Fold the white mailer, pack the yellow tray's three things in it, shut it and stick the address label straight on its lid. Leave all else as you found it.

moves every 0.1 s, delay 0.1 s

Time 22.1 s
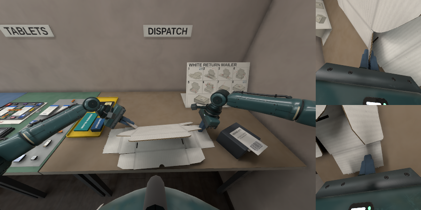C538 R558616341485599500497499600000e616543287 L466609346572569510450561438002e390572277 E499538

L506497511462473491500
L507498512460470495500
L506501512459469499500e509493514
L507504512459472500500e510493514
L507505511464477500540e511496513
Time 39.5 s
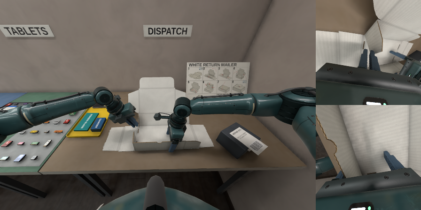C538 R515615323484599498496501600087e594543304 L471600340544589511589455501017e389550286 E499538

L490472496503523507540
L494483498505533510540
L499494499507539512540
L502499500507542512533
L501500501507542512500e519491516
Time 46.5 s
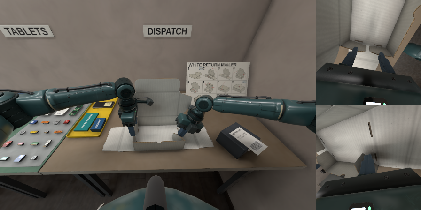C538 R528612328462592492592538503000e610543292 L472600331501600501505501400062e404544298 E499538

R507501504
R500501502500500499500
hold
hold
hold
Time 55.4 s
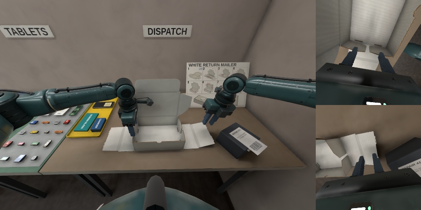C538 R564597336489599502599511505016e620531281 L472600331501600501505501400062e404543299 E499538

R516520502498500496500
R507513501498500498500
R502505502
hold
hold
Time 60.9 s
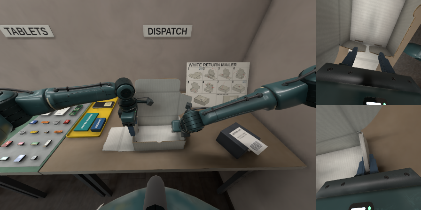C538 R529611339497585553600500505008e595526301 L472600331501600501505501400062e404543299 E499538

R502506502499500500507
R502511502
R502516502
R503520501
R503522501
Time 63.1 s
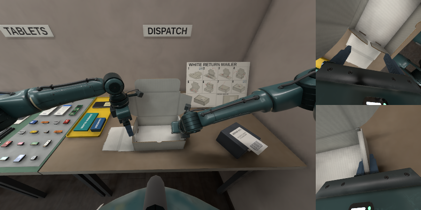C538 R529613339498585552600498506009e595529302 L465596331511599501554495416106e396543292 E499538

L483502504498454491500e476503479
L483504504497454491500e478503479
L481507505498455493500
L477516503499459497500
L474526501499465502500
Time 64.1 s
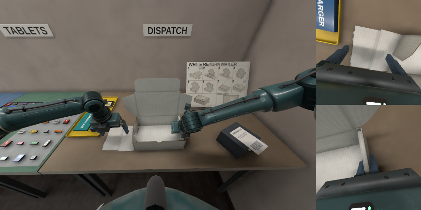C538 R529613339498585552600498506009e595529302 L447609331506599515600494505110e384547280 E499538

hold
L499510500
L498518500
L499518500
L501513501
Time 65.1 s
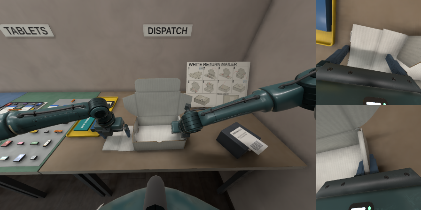C538 R529613339499585552600498506009e595529302 L448616331503599515600497505110e386550282 E499538

L508509501
hold
hold
L508504500
L509498500499501494500e498496498
L508492501500501492500
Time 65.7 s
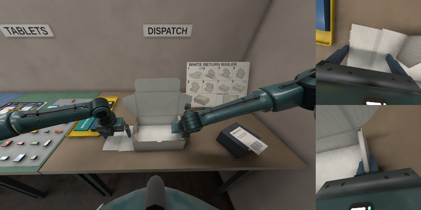C538 R529613339498585552600498506009e595528302 L449616331502599514600497505110e387549283 E499538

L509486501500500491500
L511482501501500489500
L513479500501501487500
L516477500501501484500
L518479500500501482460
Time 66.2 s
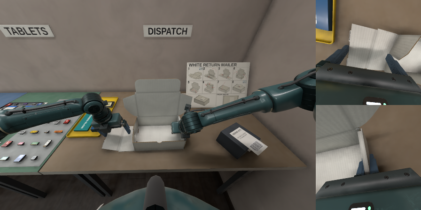C538 R529614339499585552600498506009e595529302 L451607331516597515598483505110e382548277 E499538

L516484500500501485460
L511491501500501490460
L510493501500500493460
L511493501499500496460
L501488502498501502460
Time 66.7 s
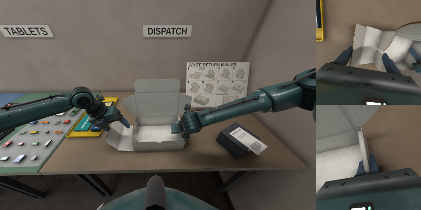C538 R529614339498585552600498506009e595529302 L456600331533593516594465505076e381548276 E499538

L487484504496502508460
L472489503494502511460
L462498502493501513460
L461508500494501513460
L465516499495501511465e497497496
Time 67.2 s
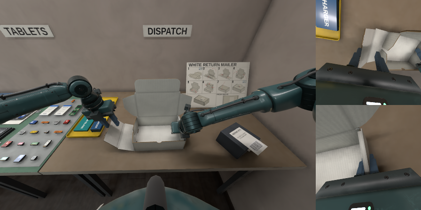C538 R529614339499585552600498506009e595529302 L444595332517598506598483505031e381544276 E499538

L474521499496500507500
L484521501497500504500
L493514501
L498505501
hold
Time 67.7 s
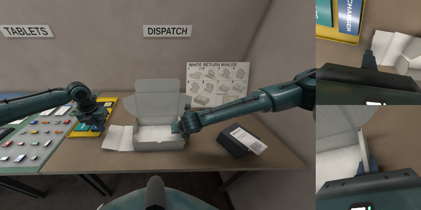C538 R529614339499585552600498506009e595529302 L434604331508600500600492505000e380545275 E499538

hold
L497512502
L494524502500500499500
L496530501
L501527501499500499500
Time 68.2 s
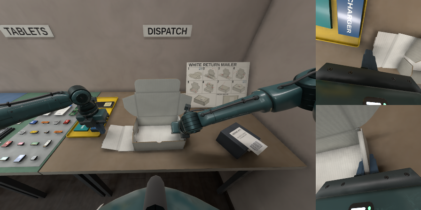C538 R529614339499585552600498506009e595529302 L432610331508600501600492505000e380548274 E499538

L507514501500500496500
L512501502500500492500
L512492502500500491500
L512489503500500490500
L518488504501500486500
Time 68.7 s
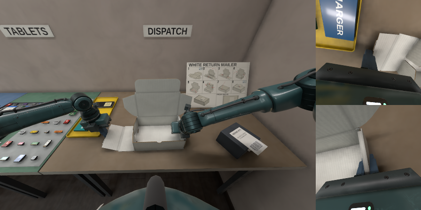C538 R529614339499585552600498506009e595529302 L435614331517598500598483505000e380550274 E499538

L524488506501500481500
L527490506500501480500
L525491506500501481540e499503498
L524487507501500482540
L525483508501500482540
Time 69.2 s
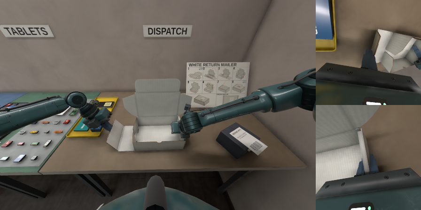C538 R529613339499585552600498505009e595529302 L447607333549587502587451504003e378551271 E499538

L527484507500500483540
L528486507501499483540
L532490505501500483534
L535493503500500484530
L538493503500500488500
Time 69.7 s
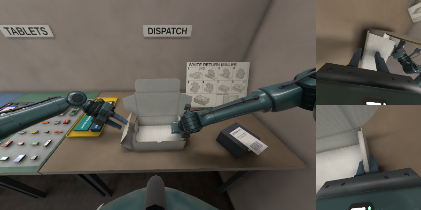C538 R529613339499585552600498505009e595529302 L463599336574567503567426503049e381556273 E499538

L538493502500500495513e512503516
L528498501499500510500e514488522
L514505501499500524500e517477527
L506508502501499530500
L504509503502497531500
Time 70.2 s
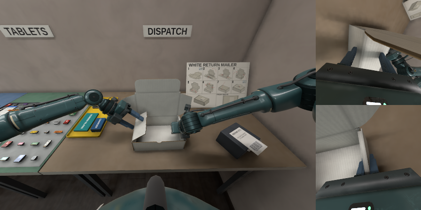C538 R529614339499585552600498505009e595529302 L477598337563578503578437503066e389550286 E499538

L502510504504496531500
L501510505507497531494
L499510505510497531500
L498510506511497529489e536480522
L496512505513498518500e522488512
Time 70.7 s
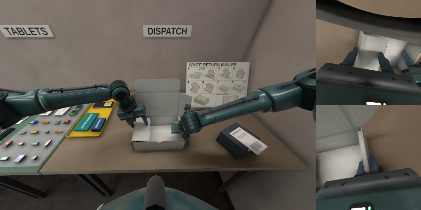C538 R529614339499585552600498505009e594529302 L478602338510598517599490505056e407538300 E499538

L495513503514499507491
L494513501513500501500
L495512500513500500490
L496510500512500500500
L495509500510500501490
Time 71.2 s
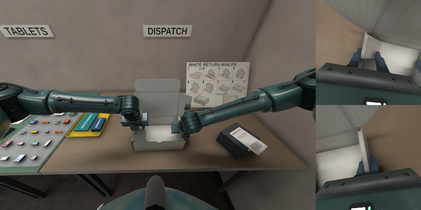C538 R529614339499585552600498505009e595529302 L475607339498591542600500505034e406539299 E499538

L494507500509500501490
L494507500507500500500
L493509500503500500500
L491513500500500501495
L490515501
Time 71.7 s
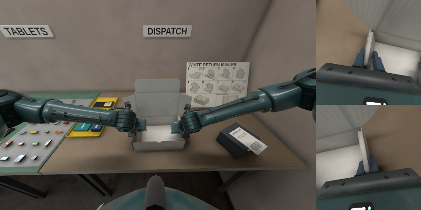C538 R529614339499585552600498505009e594529302 L474609339499584555600498504023e403542298 E499538

L490515501497499502490
L490514501496498503490
L490513501496498504490
L490513501497498504490
L490513501497499504490
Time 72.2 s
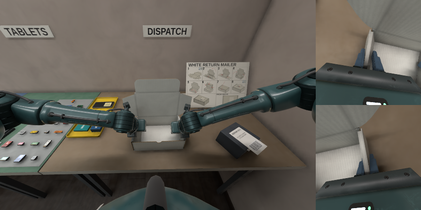C538 R529614339499585552600498505009e594529303 L474609339501584555600497504021e402542298 E499538

hold
hold
hold
hold
L491506500
L491501500e500494501
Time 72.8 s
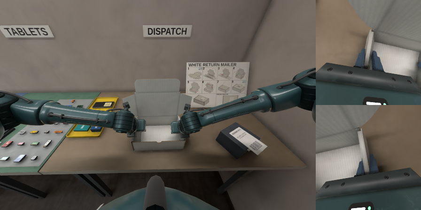C538 R529614339499585552600498505009e594529302 L473609339501583555600497503020e402542297 E499538

L491500500e501494500
L493500501499499504491e501495501
L494501502499499503492
L495501502499499503493
L496501502499500502495
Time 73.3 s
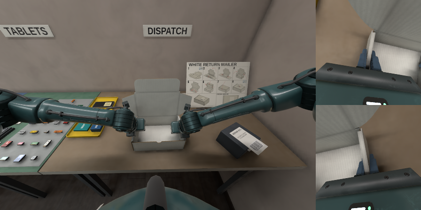C538 R529613339498585552600498506009e594529302 L472608338499585553600499505010e403540297 E499538

L496501502500500501495
L497501502500500501495
hold
hold
L497513502500500501507
L497523502
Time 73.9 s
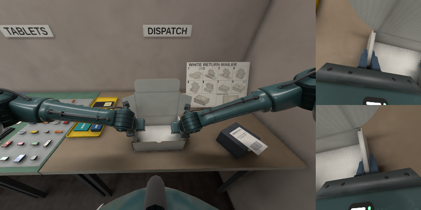C538 R529614339498585552600498506009e594529302 L472608338498584554600500505010e403541298 E499538

L497529501
L497528501
L497522501
L497520501
L497520502
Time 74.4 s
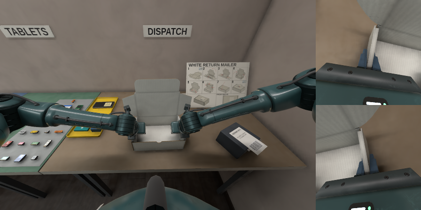C538 R529614340498585552600498506009e594529303 L472614338497585553600500505010e404544298 E499538

hold
hold
hold
hold
R503508502501501498521 L499511502500501500521
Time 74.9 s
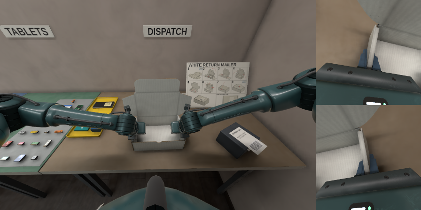C538 R529614340498585552600498506009e594529303 L472614338497585553600500505009e404544298 E499538

R501501502501501501500 L500502501e502496501
R501486496501501501500 L500486496
R501469490 L500468490
R501452483e509470488 L500452482
R501448481502497500470e512467483 L498448480501500501540
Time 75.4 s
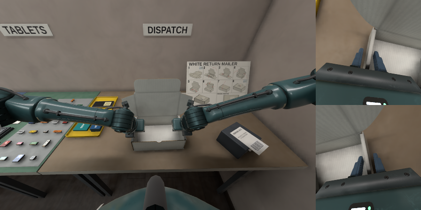C538 R529601334497585552600500505030e599522297 L472601333498585553600500505030e402536296 E499538

R500463490504485501500e523481478 L485464487500500501540
R499482501507473502500e532500475 L469484496499500500540
R499489506508467503500e536506471 L455493503497500500536
R499490505508466504500e534507469 L448494507496500500500
R499492503507472503500e524509476 L446496511494500500500
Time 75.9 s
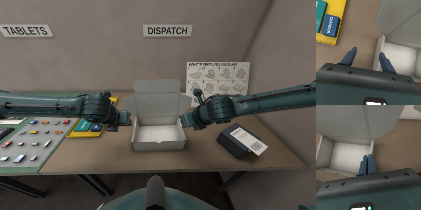C538 R529588333467578554586502550000e615519283 L454590331498587550600500505075e385531281 E499538

R499495502505481502500e517512484 L446498516491501500500
R499498502503490501500e510509492 L447501521488501500500
R500500501 L449503524487501500500
L451504526486501500500
L451505527485501501500
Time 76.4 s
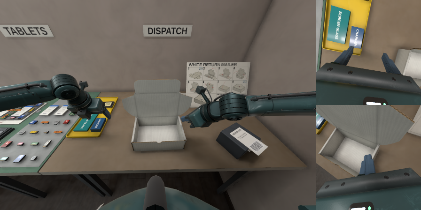C538 R529587334456574551576500565000e619523279 L428590340499595532600500503084e377532269 E499538

L452505527485502501500
L453505527486501500500
L455507526487501500500
L459510523488501500500e520501526
L472515515492501500500
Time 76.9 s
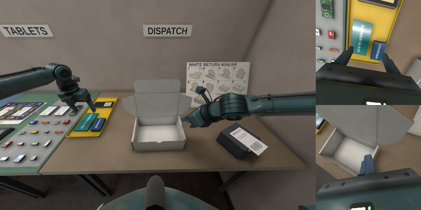C538 R529587334456574551576500565000e619523279 L400594355501600503600499501084e385534280 E499538

L485518508496500501500
L493514503
L498505502500500501500
hold
L500500500
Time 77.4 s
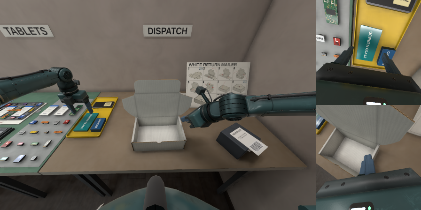C538 R529587334456574551576500565000e619523279 L396599358500600500600500501084e387536284 E499538

hold
hold
R501499499 L500499499
L499499499
hold
L500500500
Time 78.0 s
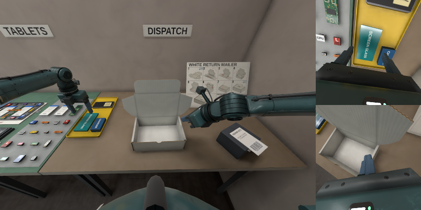C538 R529587333456574551576500565000e620523278 L395599357500600500600500501084e387536284 E499538

hold
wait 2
R501500499 L501500499 B500501499
R502500499500499500500 L501500497 B501503498
R502500498 L502500496 B502504498
R503500498 L502501495500499500500 B503505497
